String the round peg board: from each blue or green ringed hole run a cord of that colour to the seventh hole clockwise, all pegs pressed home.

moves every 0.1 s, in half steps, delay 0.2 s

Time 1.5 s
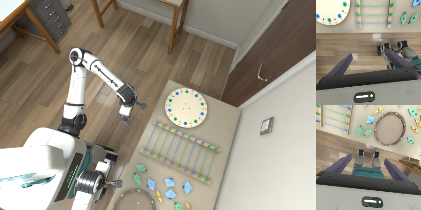C569 R453721242500600500472500404128e432667171 L475736328500600500473500404128e419676377

hold
B500500502
B500500508
B500500516
B500500525
B500500533
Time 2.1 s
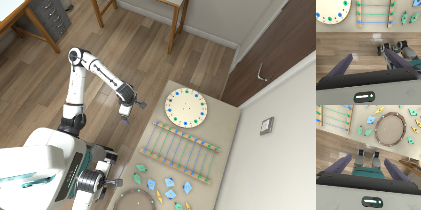C569 R453721244500600500475500403128e434667173 L473736330500600500475500403128e416676378

L498500501 B500500540
B500500547
R501500502 B500500553
L499500503 B500500559
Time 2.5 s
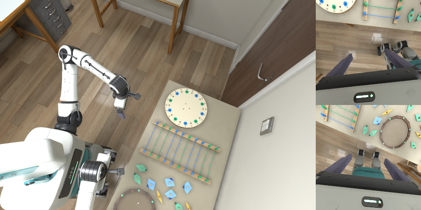C569 R454721253500600500487500401128e443667180 L463736341500600500487500401128e400676381

B500500565
R498500501 B500500569
B500500573
B500500576
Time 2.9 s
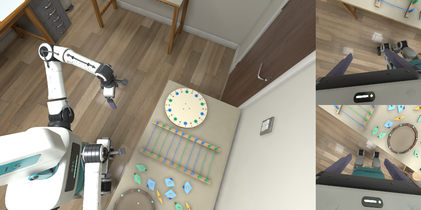C569 R453721268500600500506500400128e457667194 L445736356500600500507500400128e375677383

B500500579
B500500581
B500500581
B500500581
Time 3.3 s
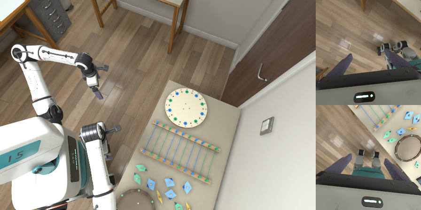C569 R448721286500600500530500405128e469667215 L419736369500600500530500405128e344677379

B500500580
B500500579
B500500576
B500500572
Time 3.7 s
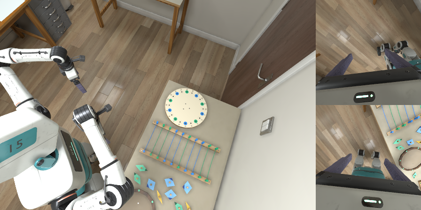C569 R438721302500600500553500415128e476667239 L389736376501600500553500415128e315677367

B500500568
B500500564
B500500559
B500500552
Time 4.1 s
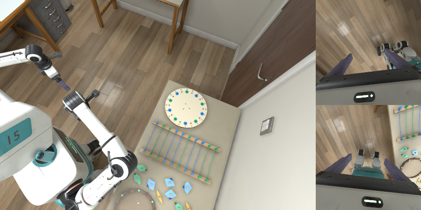C569 R427721314500600500570500428128e477667260 L363736375501600500570500428128e292677351

B500500545
L502500499 B500500539
B500500531
R502500499 B500500523
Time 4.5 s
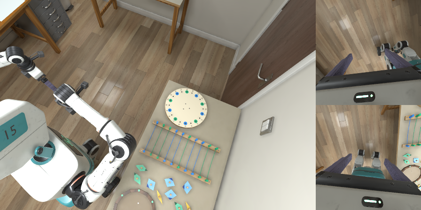C569 R418721320500600500579500439128e476667274 L346736372500600500579500439128e280677337

B500500515
L503500501 B500500508
B504500502
B513500499
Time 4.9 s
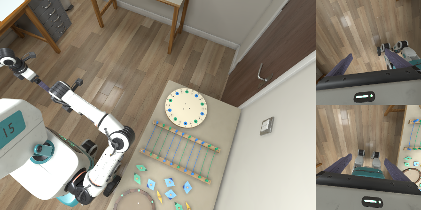C569 R414721322500600500582500443128e475667279 L340736370500600500583500444128e276676332

B524500499
B536500500
B546500500
B553500499
